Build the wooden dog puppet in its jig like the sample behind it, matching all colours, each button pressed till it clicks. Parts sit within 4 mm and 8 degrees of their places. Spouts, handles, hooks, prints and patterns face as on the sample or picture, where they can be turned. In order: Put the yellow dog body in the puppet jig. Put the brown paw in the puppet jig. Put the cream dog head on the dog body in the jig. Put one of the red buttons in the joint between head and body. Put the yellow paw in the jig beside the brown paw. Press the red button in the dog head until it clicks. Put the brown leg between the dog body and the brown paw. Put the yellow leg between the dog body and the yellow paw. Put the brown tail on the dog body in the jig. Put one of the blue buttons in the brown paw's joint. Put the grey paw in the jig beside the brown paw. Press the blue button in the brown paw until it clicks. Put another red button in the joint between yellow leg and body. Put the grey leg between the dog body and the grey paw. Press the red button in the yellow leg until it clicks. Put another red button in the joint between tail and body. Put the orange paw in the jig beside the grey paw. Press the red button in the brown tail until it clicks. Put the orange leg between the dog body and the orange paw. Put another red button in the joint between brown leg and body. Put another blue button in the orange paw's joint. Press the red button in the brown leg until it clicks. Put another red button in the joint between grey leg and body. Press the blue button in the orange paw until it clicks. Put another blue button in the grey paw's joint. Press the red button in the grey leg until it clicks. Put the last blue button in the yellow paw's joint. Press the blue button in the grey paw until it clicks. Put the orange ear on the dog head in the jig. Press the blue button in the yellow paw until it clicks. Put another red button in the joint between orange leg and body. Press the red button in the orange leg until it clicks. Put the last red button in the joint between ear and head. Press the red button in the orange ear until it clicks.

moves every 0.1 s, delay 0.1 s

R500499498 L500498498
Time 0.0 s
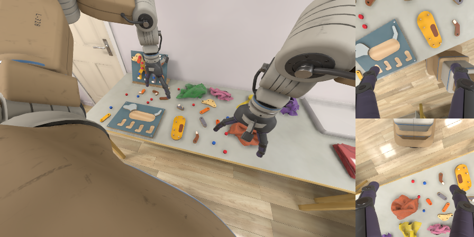C552 R550588296500600500422500562126t500426646i500574647e576508250 L475593368500600500579500438126t500575646i500426647e434506336 E539551

E490501
E465502
E431504
E399507
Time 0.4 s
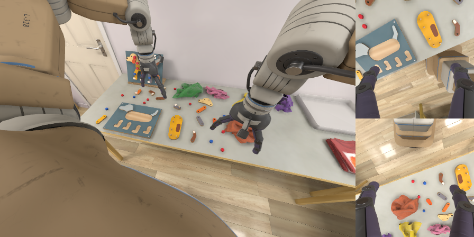C552 R545588299500600500418500557126t500426646i500574647e575508255 L466593366500600500582500443126t500575646i500426647e427506332 E535551

E382508
E385508
E407506
E443504
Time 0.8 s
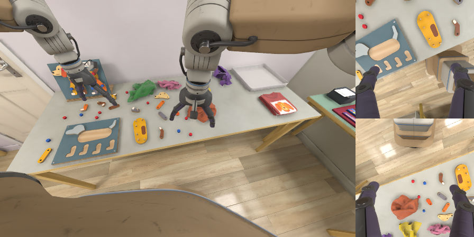C554 R509588312500600500401500514126t500426646i500574647e556507285 L408592336500600500599500486126t500575646i500426647e389505288 E508553

hold
hold
hold
hold
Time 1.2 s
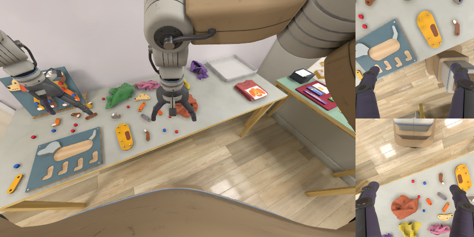C554 R497587312500600500400500500126t500426646i500574647e547507292 L394592322500600500600500500126t500575646i500426647e382505271 E500553

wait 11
L501499499
R502503498e498509502 L501503499e505499502
R502510498e498519503 L501509498e509500501
R502517499e498528504 L502516498e510506501
R502523499e498531503 L502522499e510511502
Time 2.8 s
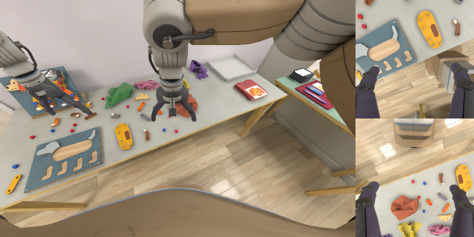C554 R497588312500600500400500500126t500426646i500574647e547509293 L394593322500600500600500500126t500575646i500426647e383503271 E500553

R501528498e498531503 L501527499e509515504
R501526498e498527502 L500525498e507517503
R501521498e498523500 L501521498e506517502
R502520498e498522500 L502520498e506518502
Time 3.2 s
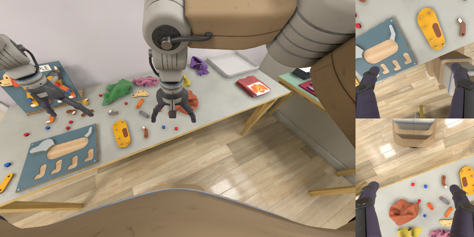C554 R497589312500600500400500500126t500426646i500574647e547512294 L394594322500600499600500501126t500575646i500426647e386499271 E500553

R502523498e499525501 L501522498e506519503
R501522499e498524501 L501521499e506519503
R501521499e498523500 L501520499e506519503
R501520498e498522500 L501520499e506519503
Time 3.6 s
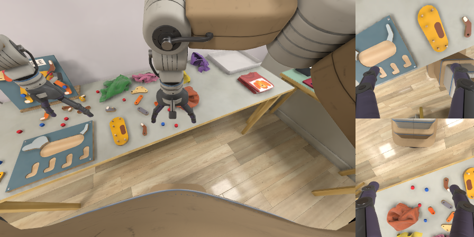C554 R497589311500600500400500500126t500426646i500574647e547512294 L394594321500600500600500500126t500575646i500426647e388496271 E500553

R502521498e499523501 L501520499e506518503
R502519498e499521501 L501518499e507517503
R501513499e498517499 L501512499e508514501
L501506498e507507501
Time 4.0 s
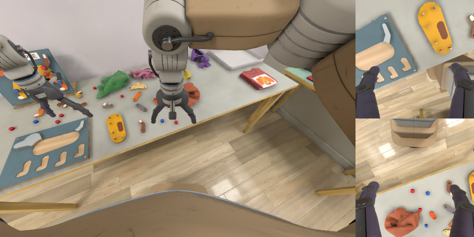C554 R497589310500600500400500500126t500426646i500574647e547511294 L394594321500600500600500500126t500575646i500426647e390494271 E500553

R501500498 L501500498
hold
hold
hold
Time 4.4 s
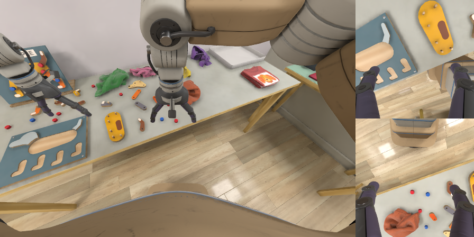C554 R497587310500600500400500500126t500426646i500574647e547510293 L394592320500600500600500500126t500575646i500426647e392492270 E500553

hold
L500498499500499500500
L498496498501497500500
L493493497502493499500
L488491496503488497500
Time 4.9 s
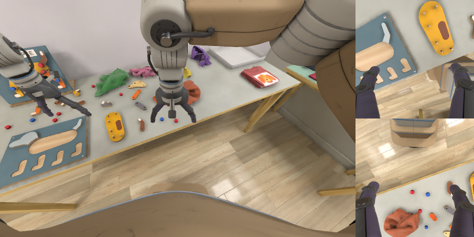C554 R497587310500600500400500500126t500426646i500574647e547510293 L393592320500600500600500502126t500575646i500426647e392492269 E500553

L484489495504484495500
L481487493504480494500
L479487490505476492500e479504474
L479488488505473490500
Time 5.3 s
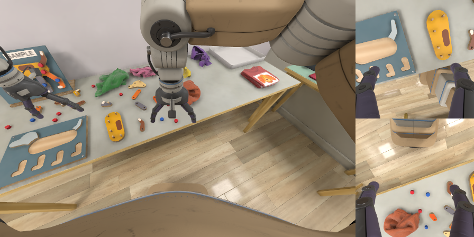C554 R497587310500600500400500500126t500426646i500574647e547510293 L387588319506600506597493523126t500575646i500426647e385492262 E500553

L481491487504471487500
L484495486503469483500
L490500487502468480500
L497504488501467476500
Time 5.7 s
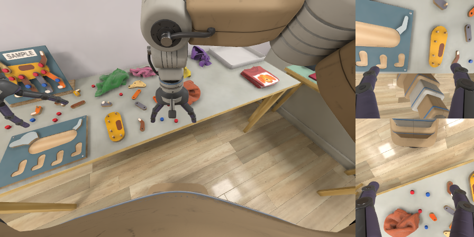C554 R497587310500600500400500500126t500426646i500574647e547510294 L379585314520596517577474559126t500575646i500426647e374497248 E500553

L507508491499469473500e476540472
L518511496497472470500e479547479
R502499499 L527513500494476469500e482554488
L532515502492482470500e486556496
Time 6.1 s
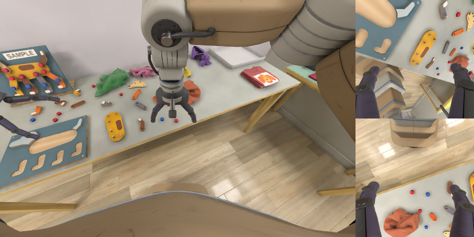C554 R497587310500600500400500500126t500426646i500574647e548510294 L382588312544584531530454584126t500575646i500426647e363514235 E500553

L536519501491489472500e492555505
L539520501490495475500
L546517503489500478500e501546524
L553513506489504481500e507542532
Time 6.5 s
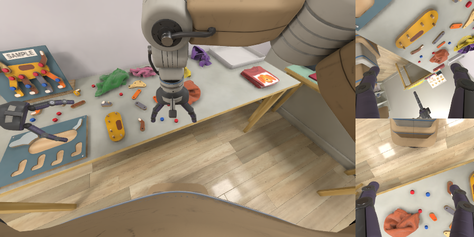C554 R498587311500600500400500500126t500426646i500574647e548510294 L397595314569565532495460592126t500575646i500426647e360536236 E500553

L560506509489509483500e513535542
L563501508488512487500e517527549
L563494507489514491500e520516552
L558492506489514497500e524505552
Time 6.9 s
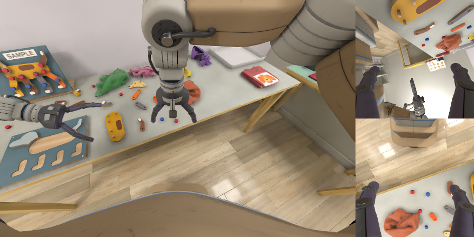C554 R498587311500600500400500500126t500426646i500574647e548510294 L420599317586550514498478597126t500575646i500426647e364550251 E500553

L550495505488513503500e527494554
L536503507488510512500e529484550
L523510511489506520500e531477547
L508513514491501526500e530472538
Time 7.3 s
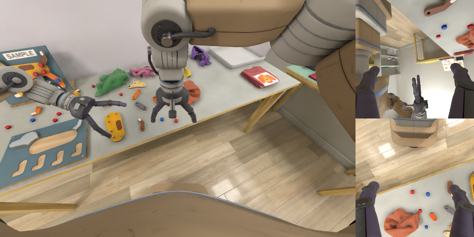C554 R497587310500600500400500500126t500426646i500574647e547510293 L440598319584553489516495599126t500575646i500426647e374549272 E500553

L496510516494498529500e529466532
L486504518497497530500e530462527
L478498521500495531500e529462523
L472492522502494529500e527463517
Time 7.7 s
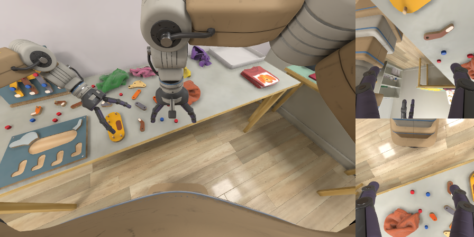C554 R497587310500600500400500500126t500426646i500574647e547510293 L439604326559579483513511598126t500575646i500426647e385536285 E500553

L469486522504493527500e525466512
L466483520505492525500e523469508
L466482517505491522500e519475505
L468482514505492519500e516477502
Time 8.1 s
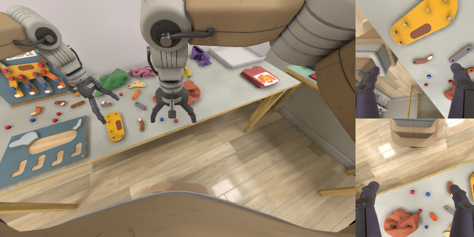C554 R497587310500600500400500500126t500426646i500574647e547510293 L424600336526596491499510599126t500575646i500426647e394522290 E500553

L473483511505493515500
L478485508504494512500
L485489504503496509500
L491492502502498505500
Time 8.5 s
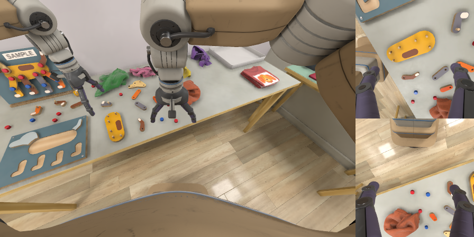C554 R497587310500600500400500500126t500426646i500574647e547510293 L411593341505600499486502599126t500575646i500426647e398514290 E500553

L497496500501499502500
hold
hold
hold
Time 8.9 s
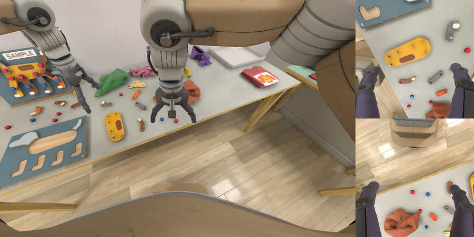C554 R497587310500600500400500500126t500426646i500574647e547510293 L409592342500600500484500599126t500575646i500426647e399513290 E500553

hold
L502498496
L503497496
hold
hold
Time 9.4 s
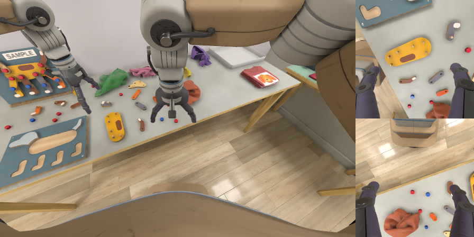C554 R497587310500600500400500500126t500426646i500574647e547510293 L409591342500600500484500599126t500575646i500426647e398513289 E500553

L501499498
hold
R502501499500499500500t500510500i500490500 L501501498t500489500i500511500
R503506499500498500500t500512500i500488500 L501505498t500488500i500512500e504499502
R506517500500493500500t500511500i500489500e504504503 L500515497t500489500i500511500
R510532501500486501500t500508499i500490499e508505505 L498529497t500492499i500510499
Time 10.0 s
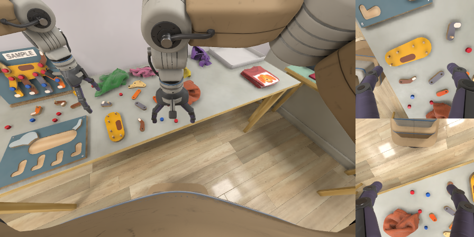C554 R498588310500600500400500498115t500434647i500565647e547511294 L409593342500600500484500599114t500566647i500435647e398512289 E500553

R515544502500480501500t500506500i500496500e510511508 L497542497t500494500i500511500
R518551503500476500500t500505500i500496500e510522511 L496549497t500495500i500511500
R518552504501475500500t500497501i500495501e510531513 L496549496500500501500t500494500i500512500
R517551503501477501500t500505501i500482500 L496548496t500493500i500512496
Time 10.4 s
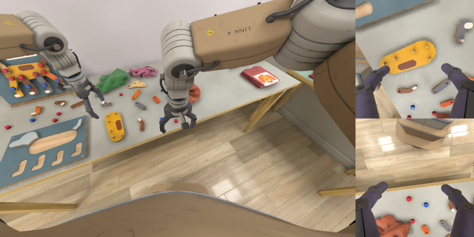C554 R502605312500600500404500473098t500443646i500557647e551515297 L408608341500600500484500599093t500557646i500447647e396520291 E500553

R514541502501482501500t500502500i500499500 L498538497t500492500i500512492
R510527501500488500500t500510500i500489500 L499525497t500492500i500514485
R505513500500494500500t500500499i500508499 L500511498t500492497i500511487
R502504499t500498499 L500503498t500492494i500510492
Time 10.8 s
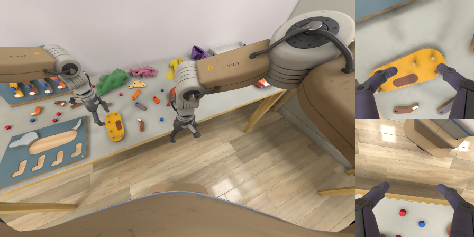C554 R508623313500600500415500448086t500446647i500549647e554526300 L406626340499600499484501599068t500548646i500464639e396530292 E500553

Lt500492491i500510497
Lt500489488i500512499
Lt500489490i500505500
Lt500491493i500505500
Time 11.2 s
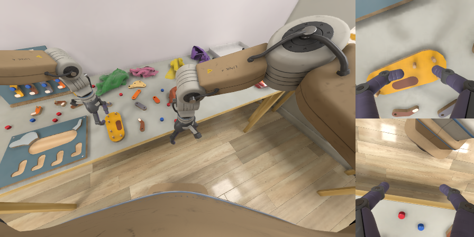C554 R508625313500600500415500447093t500445646i500554646e554527300 L406627340499600500484500599043t500536637i500477631e395531293 E500553

Lt500494497i500503500
R501497498 L501497499t500495499
L501497500t500495500
Lt500496500
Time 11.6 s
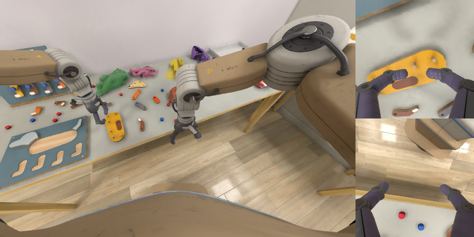C554 R508624313500600500415500447094t500444646i500554646e554527300 L406627340499600500484500599028t500526630i500481631e395531292 E500553

Lt500494498i500507497
Lt500496500i500500501
Lt500497499i500505498
Lt500499501i500497501 B501504500
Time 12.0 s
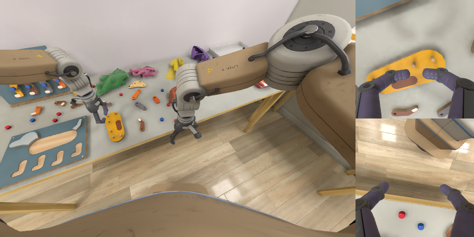C554 R508624313500600500415500447094t500444646i500554646e554527300 L406627341499600500484500599018t500520629i500485629e396531293 E500553

B503513499
B505523497
B506532496
B508542496
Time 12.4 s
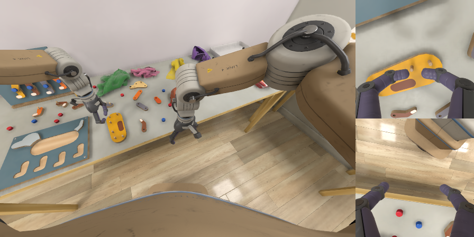C554 R508624313499600500415499447094t500444646i500554646e553527301 L405626341499600500484500599019t500519630i500483630e395531293 E500553

B510550495
B512557494
B513562494
B514567494
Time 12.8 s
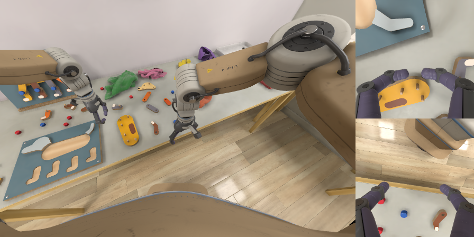C554 R508624313500600500415500447094t500444646i500554646e554527301 L406627341499600500484500599020t500519630i500483630e395531293 E500553

B515570493
B515570493
B515572493
B514570493
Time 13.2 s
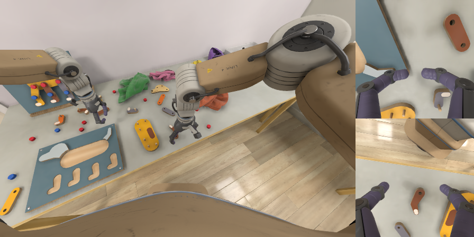C554 R508624313500600500415500447094t500444646i500554646e554527300 L406627341500600500484500599020t500519630i500483630e396531293 E500553

B513564493
B512560494
B511554495
L501498498 B510547495
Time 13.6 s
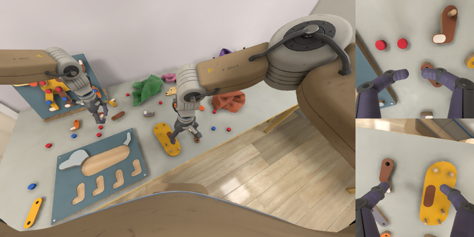C554 R509624313500600500415500447094t500444646i500555646e555527300 L406627340500600500484500599020t500519630i500483630e396531293 E500553

B509539496
B506530497
B504519498
B502509499
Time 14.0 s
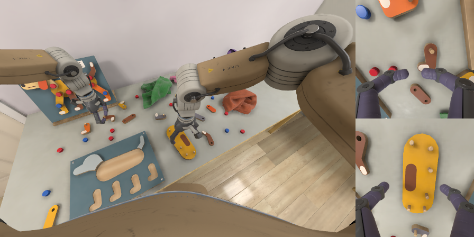C554 R509624313500600500415500447094t500444646i500555646e556527300 L407627340500600500484500599020t500519630i500483630e397531292 E500553

hold
hold
hold
hold
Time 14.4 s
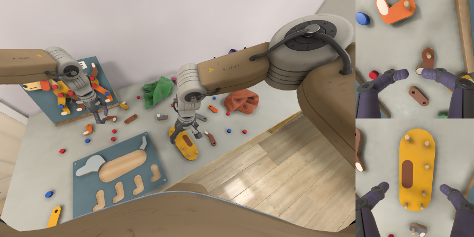C554 R508624313499600500415500447094t500444646i500555646e554527300 L406626340499600500484500599020t500519630i500483630e396531293 E500553

hold
hold
hold
L499499501
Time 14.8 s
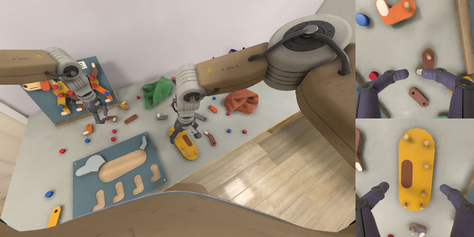C554 R508624313500600500415500447094t500444646i500555646e554527300 L406627340500600500484500599020t500519630i500483630e396531293 E500553

L496500505
L492503511e513515508
L489505516e520518510
L491504513e520515511
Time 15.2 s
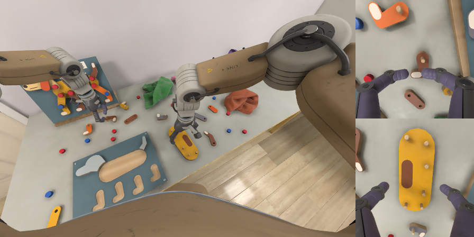C554 R508624313500600500415500447094t500444646i500555646e554527300 L403628344500600499484500599020t500519630i500483630e398533294 E500553

L495501508e515510507
L498499502501500500500
hold
hold
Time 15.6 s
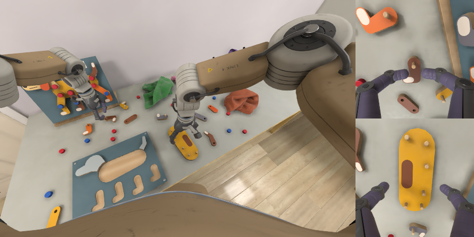C554 R508624313500600500415500447094t500444646i500555646e554527300 L401629347500600500484500599020t500519630i500483630e402537296 E500553

hold
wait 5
R500501499 L501499496500499500500
R500503499 L501501495
R499510498 L501506496
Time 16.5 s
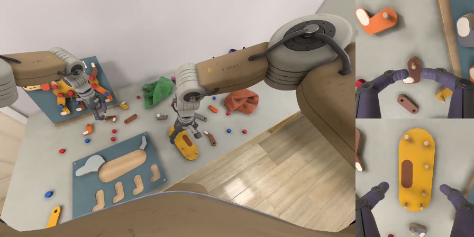C554 R508624313500600500415500447094t500444646i500555646e554527300 L401629347500600500484500599020t500519630i500483630e402537296 E500553

R500515498500499500500 L502509497
R500519499 L502511498
R501518499 L501510498
R501512499 L501507498
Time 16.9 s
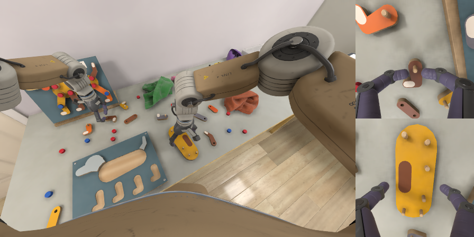C554 R508630313500600500416500446094t500444646i500555646e552532300 L401633347500600500483500599020t500519630i500483630e402539296 E500553

R501506499 L501503498
R501502499
R501500498
hold
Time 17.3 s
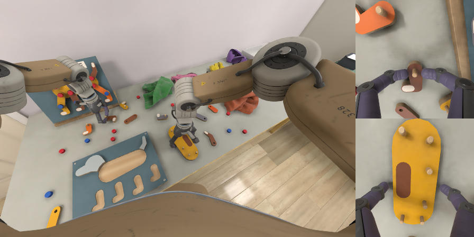C554 R507634313500600500416500446094t500444646i500555646e552534300 L401636347500600500483500599020t500519630i500483630e403541296 E500553

hold
Rt500509500i500494500 Lt500494500i500504500
Rt500514500i500487500
Li500505500
Rt500503500i500493500 Lt500497500i500505500
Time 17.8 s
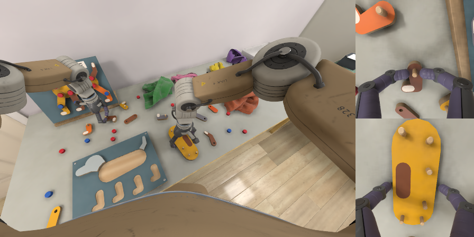C554 R507634313500600500416500446081t500452646i500549646e552534300 L401636347500600500483500599013t500515630i500485630e403541296 E500553

Rt500510500i500481499 Lt500497500i500505500
Rt500520498i500467495 Lt500497500i500505500
Rt500523497i500465494 Lt500501500i500501500
Rt500528494i500462491 Lt500497497i500507496
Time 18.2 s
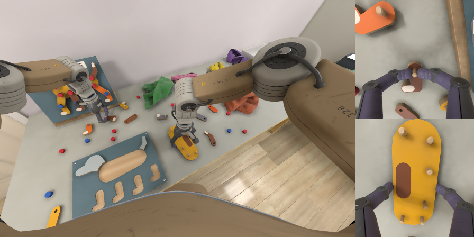C554 R507634313500600500416500446074t500454646i500545647e552534300 L401636347500600500483500599006t500512630i500489631e403541296 E500553

Rt500529494 Lt500491493i500515490
Lt500487491i500519486
Rt500527495 Li500518488
Lt500487493i500519488
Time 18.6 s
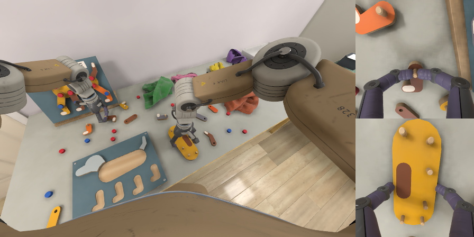C554 R507634313500600500416500446073t500456646i500545647e552534300 L401636347500600500483500599003t500511629i500491629e403541296 E500553

hold
Li500519487
Lt500488492i500520486
hold
R501496499 L501497498
